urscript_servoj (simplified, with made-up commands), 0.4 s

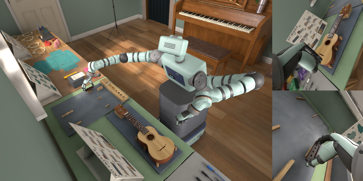R joints 68 71 -31 63 96 -71 19, 701 -469 51, 0 0 -100, 100 7 0, 69, tips 13 -2 104, 20 79 105, 6 79 105. L joints 61 131 -36 124 135 -51 17, 472 353 202, 0 0 -100, -94 35 1, 0, tips 18 -37 68, 15 -41 105, 5 -37 62. Torso joints 91. Base. Camera 980 730 1003, -40 -64 -66, -81 58 -7
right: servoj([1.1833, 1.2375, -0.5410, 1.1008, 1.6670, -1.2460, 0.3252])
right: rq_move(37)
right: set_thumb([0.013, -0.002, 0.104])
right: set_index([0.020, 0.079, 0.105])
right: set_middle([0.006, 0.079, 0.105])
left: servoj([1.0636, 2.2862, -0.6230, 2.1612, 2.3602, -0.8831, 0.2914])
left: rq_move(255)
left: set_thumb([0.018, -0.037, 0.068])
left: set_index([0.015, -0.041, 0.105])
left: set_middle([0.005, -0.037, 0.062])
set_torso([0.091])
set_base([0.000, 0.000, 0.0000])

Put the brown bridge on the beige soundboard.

right: servoj([1.2578, 1.3271, -0.6010, 1.4071, 1.6090, -1.4139, 0.8092])
right: rq_move(84)
right: set_thumb([0.013, 0.015, 0.105])
right: set_index([0.019, 0.069, 0.106])
right: set_middle([0.005, 0.071, 0.105])
left: servoj([1.0628, 2.2852, -0.6223, 2.1607, 2.3593, -0.8832, 0.2920])
left: set_thumb([0.019, -0.037, 0.068])
left: set_index([0.014, -0.041, 0.105])
